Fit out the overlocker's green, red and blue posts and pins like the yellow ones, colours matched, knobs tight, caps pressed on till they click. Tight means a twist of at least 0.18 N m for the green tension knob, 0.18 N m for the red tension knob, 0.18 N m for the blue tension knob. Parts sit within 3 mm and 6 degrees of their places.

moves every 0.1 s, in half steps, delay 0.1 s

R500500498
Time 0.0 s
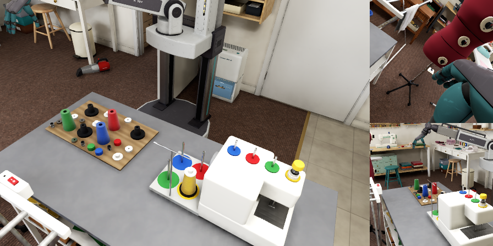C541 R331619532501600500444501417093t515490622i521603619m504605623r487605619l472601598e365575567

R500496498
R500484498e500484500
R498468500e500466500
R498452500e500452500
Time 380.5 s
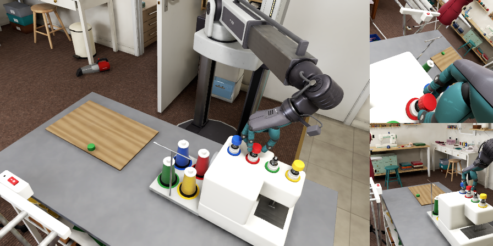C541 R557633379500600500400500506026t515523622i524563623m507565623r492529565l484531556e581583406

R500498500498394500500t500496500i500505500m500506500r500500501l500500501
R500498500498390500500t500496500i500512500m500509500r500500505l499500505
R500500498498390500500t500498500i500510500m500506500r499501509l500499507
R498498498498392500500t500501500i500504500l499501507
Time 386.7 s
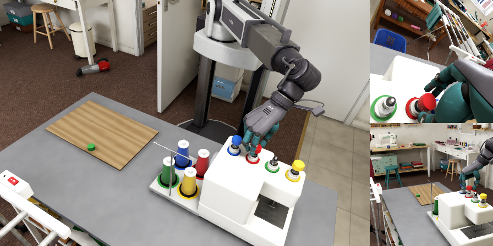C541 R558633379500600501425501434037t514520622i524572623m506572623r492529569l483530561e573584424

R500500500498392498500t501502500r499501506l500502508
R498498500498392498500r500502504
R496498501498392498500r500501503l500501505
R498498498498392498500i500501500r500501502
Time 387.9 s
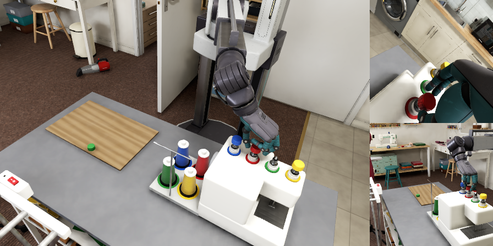C541 R559633379499600499594500467036t515522622i523573623m506573623r492531579l482532570e535584411

hold
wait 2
Rt500502500m500498500
Rt500505500i500497500m500495500
Rt500505500m500495500
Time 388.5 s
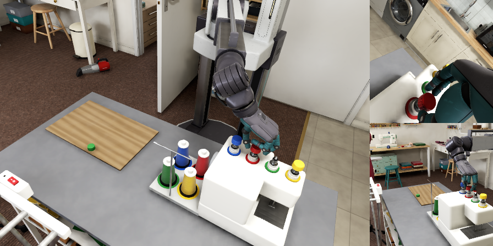C541 R559633379500600500595500470034t515523622i523573623m506572623r492531579l482532570e534584409

Rt500502500i500496500m500494500
Rt500499500i500496500m500495500
Ri500496500m500494500
Ri500496500m500494500
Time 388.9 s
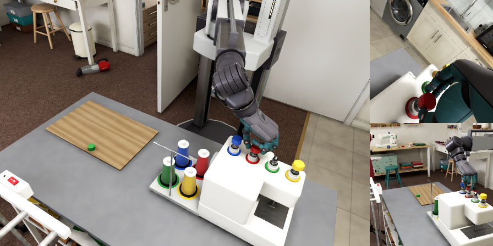C541 R559633379500600500595500470027t515524622i523568623m506565623r492531579l482532570e534584409

Ri500496500m500499500
Ri500496500
Ri500496500
Rt500503499i500499500m500497499
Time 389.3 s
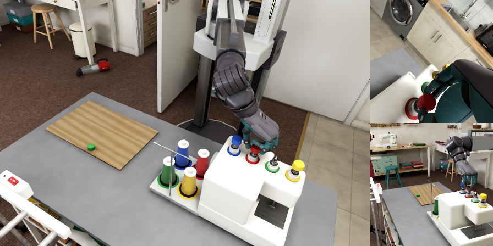C541 R559633379500600500595500470026t515523622i524564623m506564624r492531579l482532570e534584409

Rt501514496i499495499m500492497r500499497l501500499
Rt503525492i498489497m499486495r500499496l501499496
Rt503527490i498487496m499486493r500499496
R498500500500504500500t502521493i499490497m499488495r500499496l502499496
R498498500500526500500r500499496l502500496
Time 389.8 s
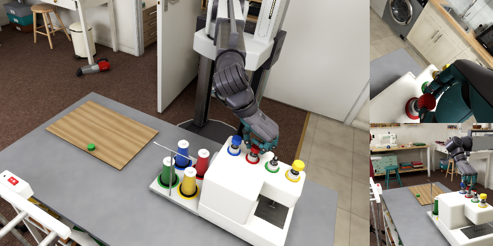C541 R559633379500600500595500470021t515526622i523563623m506562623r492530575l482531567e534584409

R496498499500554500500r500499496l501500496
R496498499500580498500r500499496l501499496
R496498499500598498500r500499496l500499496
R496498499500606500500r500499496l500500496
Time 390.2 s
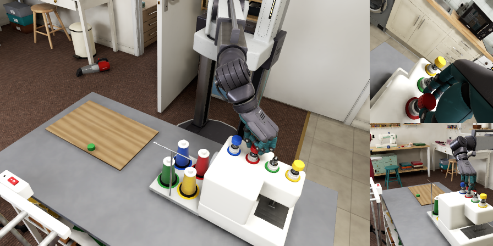C541 R559633379500600500573500432021t514526622i524562622m506563623r492529571l484531561e540584422

R496498499500608500500t504523492i498489497m500486494r500499496
R496498499498608500500t505525491i498489497m499485493r500499496
R496498499498610500500i497489497m499484493r500500496l500500499
R494498501500610498500t507527489i497488496m499483492
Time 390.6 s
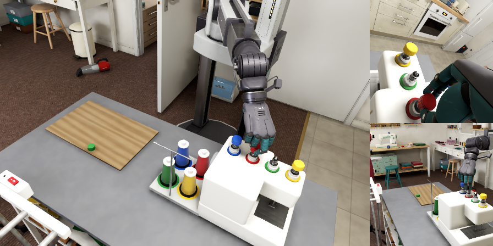C541 R559633379500600500503500400021t512527622i524561622m506563623r492528567l483531558e556584432

R494498501500610498500t509529488i497488496m499482491
R492500501500610500500m498481491r500501498
R492500501502610502500t511528489
R492498503502610500500t513528489m499480491r500501498
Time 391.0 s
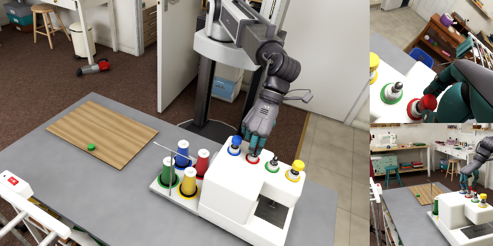C541 R558633379501600499439500421020t509528621i524560622m506564623r492528565l483531557e569584428

R492498503502612500500
R498498500502612500500t516528489i498486496m500486493
R500500498502608500500
R501498494502592500500t512526489i498488496m499490495
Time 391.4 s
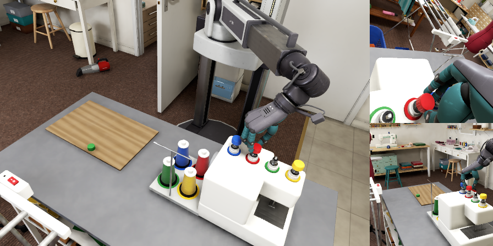C541 R557633381500600499400500498013t505531620i524561622m506556621r492529564l483531557e581584407

R501498492502572498500
R500498490502540498500
R499498492502516498500t516520492
Rt516522492i497484496m500486495
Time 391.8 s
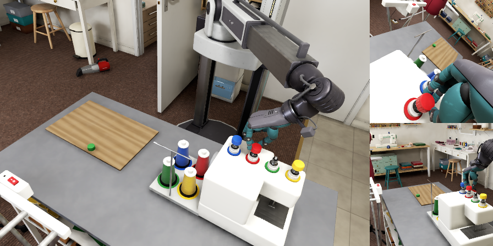C541 R558633381499600499408499539007t501537618i524561622m505557621r492529564l483531557e581584398

hold
Rt515520493
R498498490t514512497i497491498m501494497r499500502l500500502
R498498490502498498500t513498502i500506501m501507500r499501506l500501508
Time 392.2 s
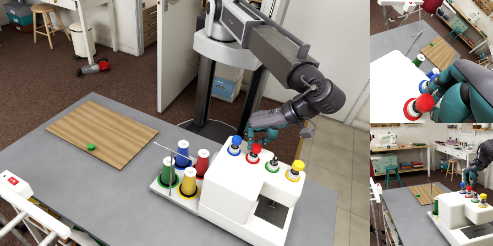C541 R557633381499600500409499541004t500538618i525559622m504555622r492529564l483531557e581584398

R498500490500496498500t512487504i499512501m501514501r499500509l500500510
R499500492500492498500t512485504i500513501m501516501r499502510l500501507
R497500492499474496500t513485503i499511500m502515501
R495500497502452498500t513491500i500505499m501506500r500501503l500501502
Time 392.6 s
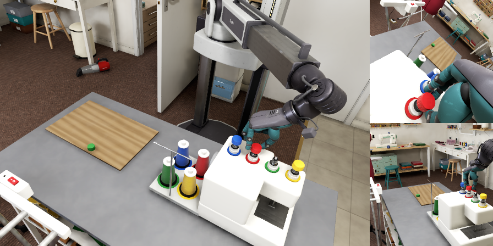C541 R558633380499600500407499536031t510524622i524572624m505570623r491530575l482531566e581584399

R496498501500428500500t506498500i499499499r500501502l500501505
R498498500500412500500t501501500m500498500
R500498500500404500500t497503500
R500500498498404500500
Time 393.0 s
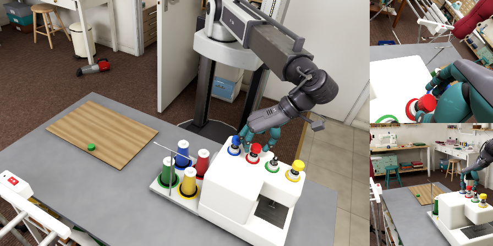C541 R558633379500600501401500483037t517521622i523573623m506573623r491532578l482532570e579583414

R500500498498418498500
R498500500498436498500
R498500500498462498500
hold
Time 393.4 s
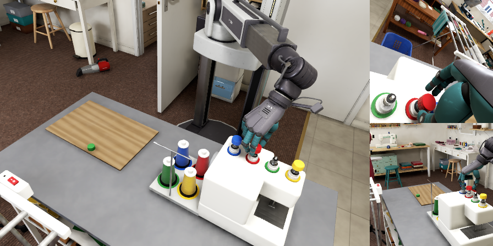C541 R558633379500600500424500435035t515522622i523572623m506573623r491532579l482532570e572584425

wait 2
R498500500500500500500
Rt500501500i500499500m500498500
Rt500504500i500496500m500495500
Ri500496500m500495500
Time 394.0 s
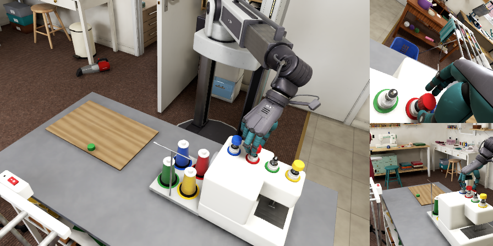C541 R558633379500600500426500433034t515522622i523572623m506571623r491532579l482532570e572584426

Rt500504500i500496500m500495500
Rt499500500i500495500m500495500
Rt500499500m500495500
Ri500495500m500495500
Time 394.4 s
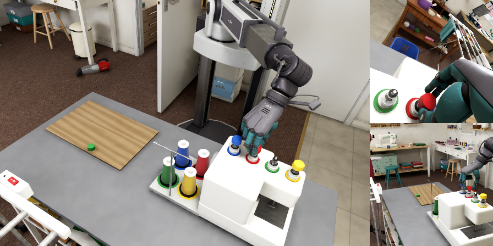C541 R558633379500600500426500433026t515525622i523566623m506565623r491532579l482532570e572584426

Ri500495500m500500499
Rt500502500i500499500m500498499
Rt501514497i499495499m500493497r500499497l500500499
Rt502522493i499490498m499488496r500499496l501499496
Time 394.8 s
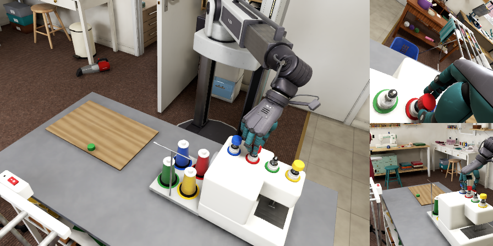C541 R558633379500600500426500433023t515525622i524564623m507564623r491532578l482532570e572584425

Rt502521493i499489497
R498500498500504500500t502521493i498488497m499487496r500499496l502500496
R496500499500524500500t502521493i498488497m500488495r500499496l502500496
R496500501500548500500r500499496l501500496
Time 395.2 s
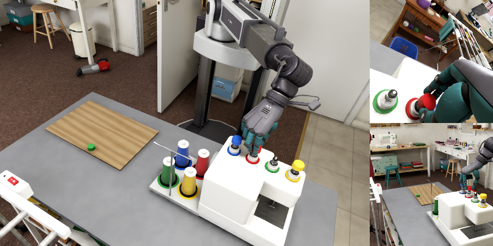C541 R558633379500600500422500438021t514526622i524562623m506562623r491530574l483531564e574584424

R496500501502572498500r500499496l501499496
R496500501502590498500t506525491i498488497m499486494r500499496l500499496
R496500503502598500500t510527489i497487496m498483492r500499496
R496500503502598500500t514530488i497486496m498481492r500499496l500500498
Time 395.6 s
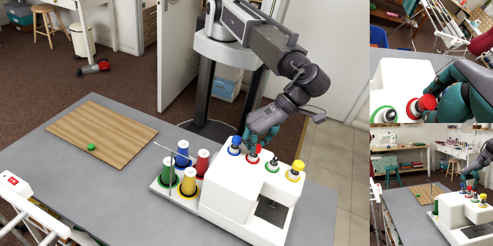C541 R558633379501600499401501484020t507527621i524560622m508564623r491529570l484530560e579584415

R496500503502584500500t516530488i497487496m498480491r500500496l500501498
R497498505502564500500t516529488r500500496
R499498504502538500500t518530488r500500496
Rt519530487i496486495r500500496
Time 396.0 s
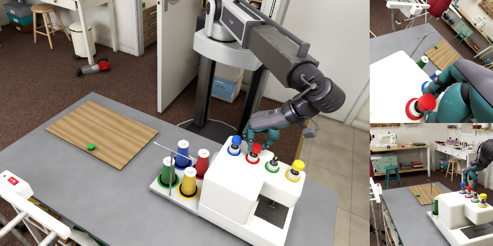C541 R558633380500600500407500537017t507528621i525560622m508561623r492529566l483531557e581583399

hold
Rt520530487
Rt514523492i498489497m498486494
Rt506508498i500496499m499495498r500500499
Rt500499500i501500500m500501500r500500501l500500501
